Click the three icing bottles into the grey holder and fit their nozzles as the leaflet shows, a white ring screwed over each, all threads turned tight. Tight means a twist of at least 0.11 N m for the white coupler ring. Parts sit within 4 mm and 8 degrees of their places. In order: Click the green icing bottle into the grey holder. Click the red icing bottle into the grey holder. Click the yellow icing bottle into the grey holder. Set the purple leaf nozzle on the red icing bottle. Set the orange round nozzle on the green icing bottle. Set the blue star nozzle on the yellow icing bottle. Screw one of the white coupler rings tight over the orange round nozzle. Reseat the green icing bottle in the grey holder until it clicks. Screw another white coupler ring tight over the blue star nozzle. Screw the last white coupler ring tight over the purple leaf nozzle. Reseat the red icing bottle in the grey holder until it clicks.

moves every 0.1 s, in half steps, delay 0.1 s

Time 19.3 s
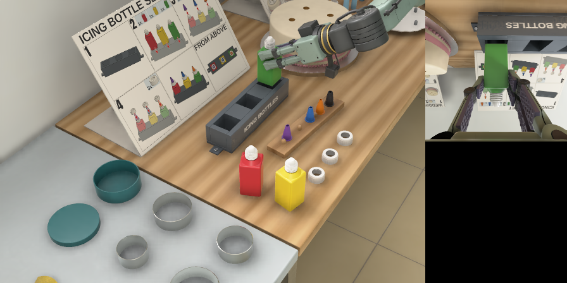C542 R530690528430551549442499418043e628669569

R502542500e504520499
R500544500e504522499
R500538500e501516498
R502532500e504514501
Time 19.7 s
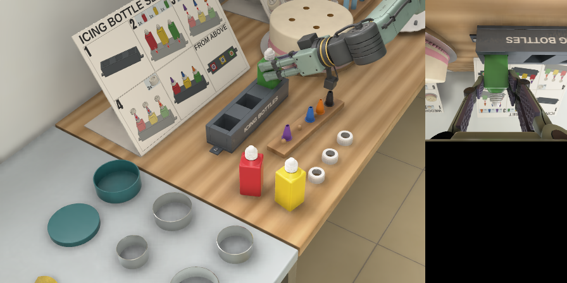C542 R529698528430551549442499418043e629672569

R500526500e502512500
R500520500
R500524500
hold
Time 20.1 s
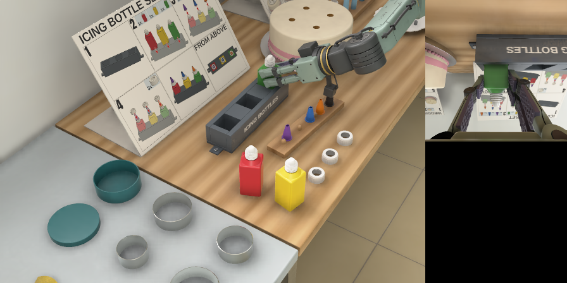C542 R530702528429550550442499418043e629675568

R500522500
hold
hold
R500508500497500497500
R500496500500500500500
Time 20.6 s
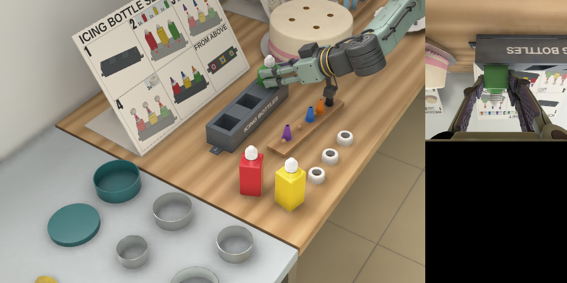C542 R530702528429549550442500418043e629675568

R500492500
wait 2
R500496500
R500498500
hold
R500500500500500500517
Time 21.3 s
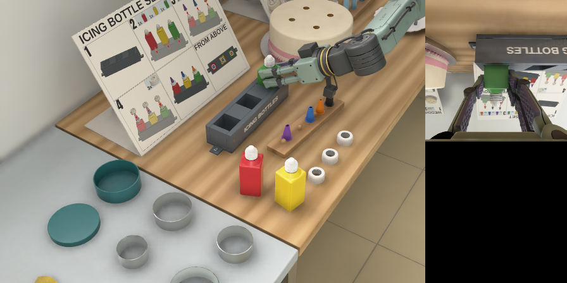C542 R530702528429549550442500418043e629675568

hold
hold
hold
hold
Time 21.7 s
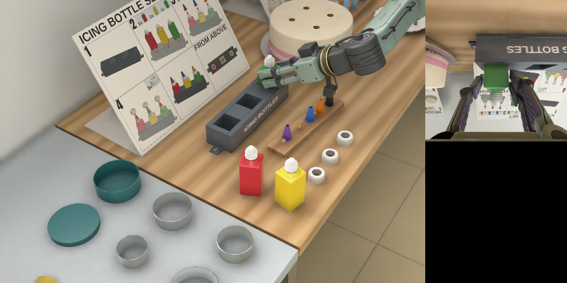C542 R530702528429549550442500418057e629675568

hold
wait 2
R502486500
R504470499e500480502
R505442497e496468501
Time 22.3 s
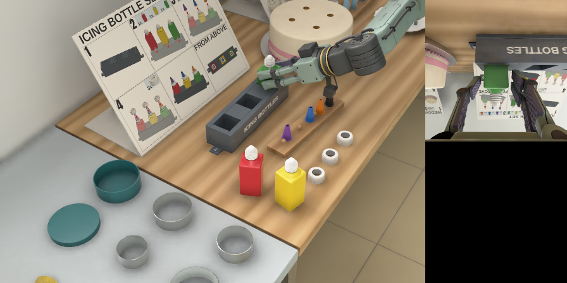C542 R530701528429549550442500418061e629675568

R506420492502500500503e487458499
R505418478508494492500
R504432466516486483500e472434495
R500458461526474473500e475426490
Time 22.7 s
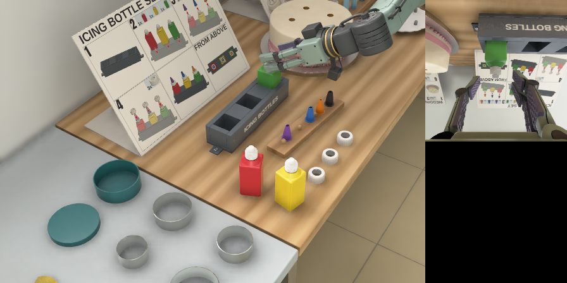C542 R531687526429549550444503417064e627667568

R498480461535468466500
R496494460538464463500
R496498453540460461500
R496502452538458461500
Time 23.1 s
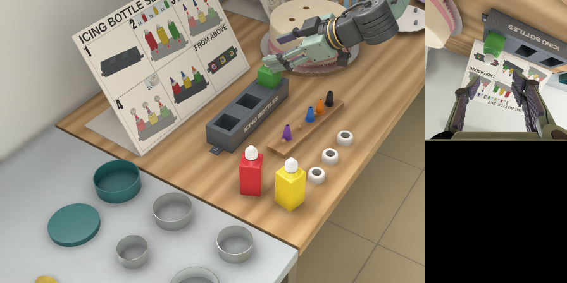C542 R531681518430554547466532412064e621652566

R496502452538458463500e473442476
R496502452537458466500e475442473
R497502449537456466500
R497502449535456466500
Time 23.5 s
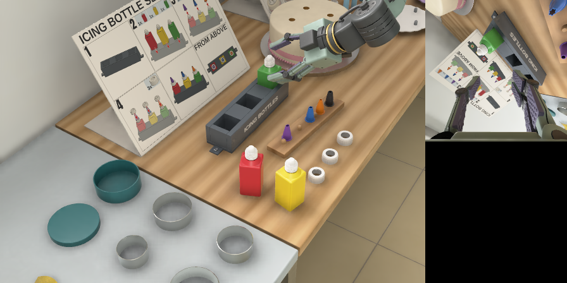C542 R530681508432560542505561421064e615640561

R495502450535456466500e465480478
R495502450535454466500e460500481
R498502451533452469500
R498502451534450471500e464502480
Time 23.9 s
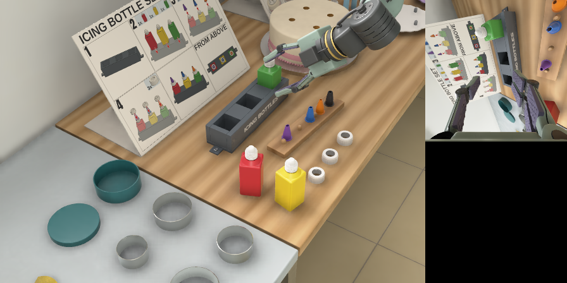C542 R529682496436568536548572450064e607635555

R497500449534450471500e460508481
R495502450534450471500e461502477
R496502452532450473500e470484473
R497502449533448475500e473484474
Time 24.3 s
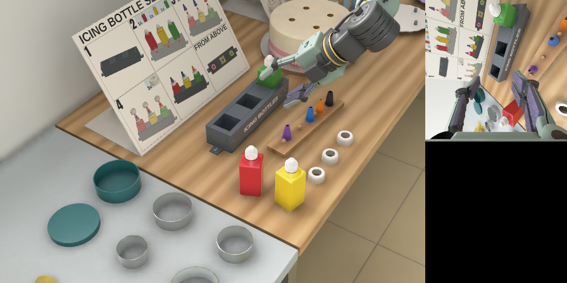C542 R528682487438572531572568485064e600635551

R497502449531446476500e463512478
R495502450531446476500e462516479
R496502452529446476500
R498502451529444478500
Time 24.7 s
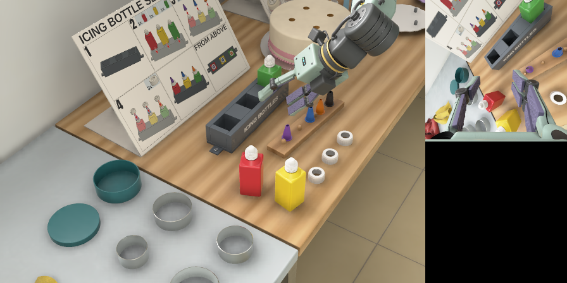C542 R527683475442578524580549534064e592635545

R498500451530444480500
R496502452528444480500
R495502450528442480500e463522474
R494502446527442483500e460528473
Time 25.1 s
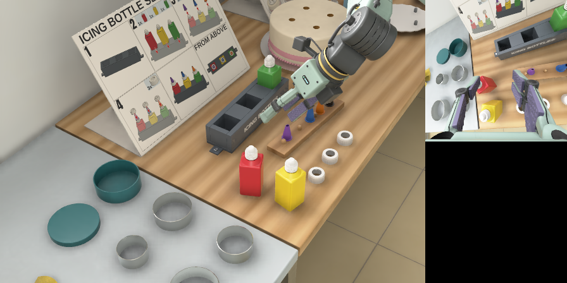C542 R527683466445581519567530568064e588633540

R494506444527442483500
R494508452525444485500
R494510467522450488500
R491514482513466493500
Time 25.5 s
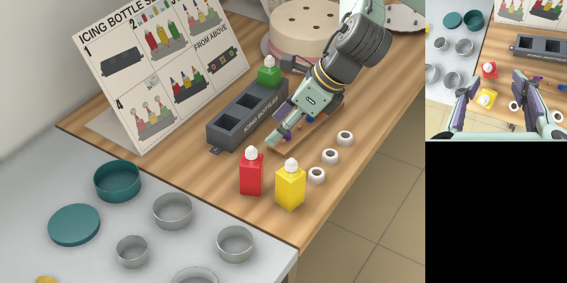C542 R526684455449585513535507593064e580637534

R491516488505482497500
R495510495502494500500
hold
R500500500500500500500
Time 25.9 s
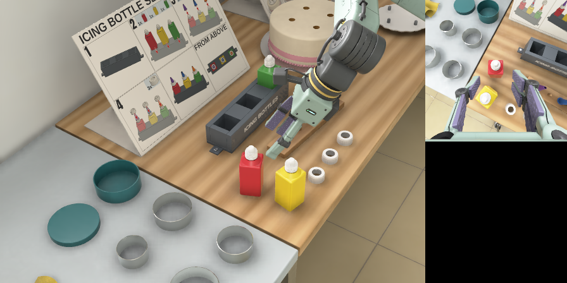C542 R524687452450586510520500598064e579638533

hold
hold
R492510502
R484522502
R470542506
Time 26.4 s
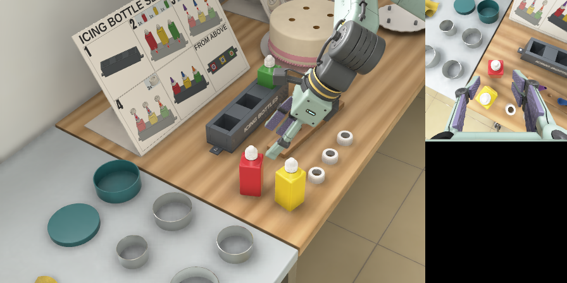C542 R524687452450586510520500598064e579639533

R462558506e489524499
R460564506
R467554506
R475542506
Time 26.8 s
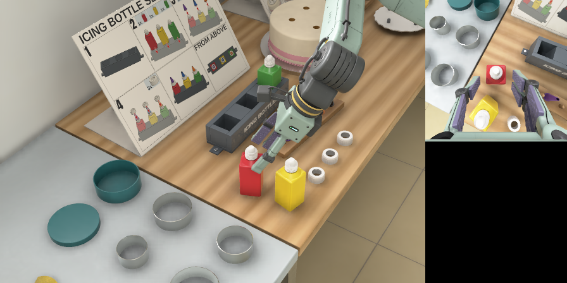C542 R516698453450586510520500598064e576644532

R483530504
R492516502
hold
hold
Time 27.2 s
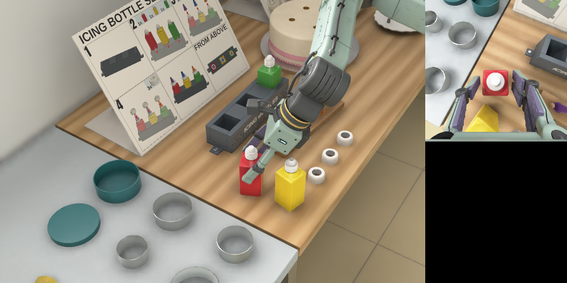C542 R513705454450586510520500598064e575648532

R500500500500500500468
hold
hold
hold
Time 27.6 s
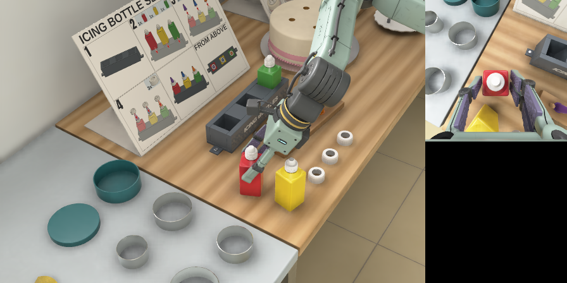C542 R513705454450586510520500598052e575648532

hold
hold
hold
hold
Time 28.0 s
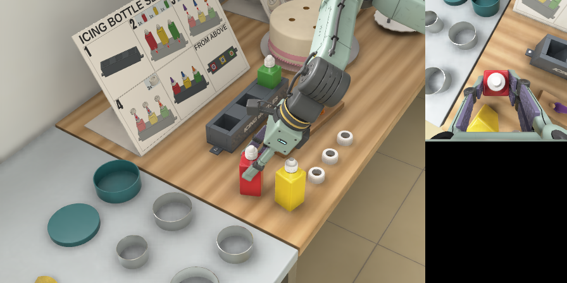C542 R513705454450586510520500598043e575648532

R500488500
R500474502
R498450507
R494430518500502500500
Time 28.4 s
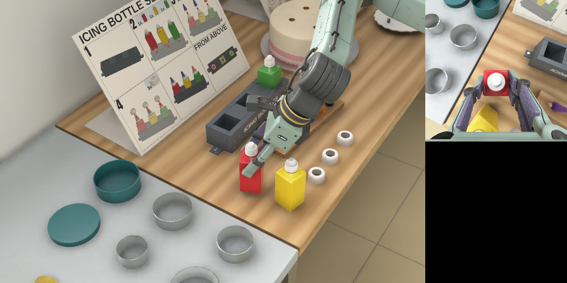C542 R512700455450586510520500598043e576646533

R488422540500510500500e524460514
R480430561500518498500
R475450581500528498500
R472472594500532500500
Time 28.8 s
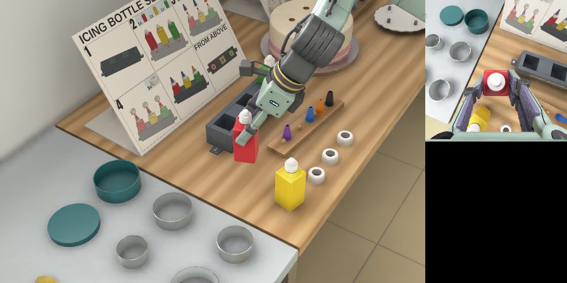C542 R509686466453587515531500595043e581639536

R472488600500530500500
R471498598500526500500e528498528
R473506589502524501500
R477510578503526503500
